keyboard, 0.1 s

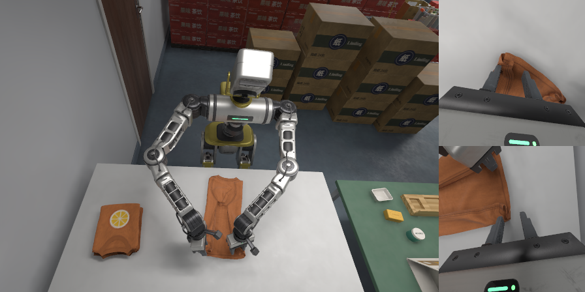R 36 1004 245, 26 94 -21, -6 -21 -98, 35. L 187 1063 257, 4 98 -21, -94 -3 -35, 45. Base. Camera 1892, 8 78 62, 100 -10 0

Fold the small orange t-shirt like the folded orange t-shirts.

L> f2 x5
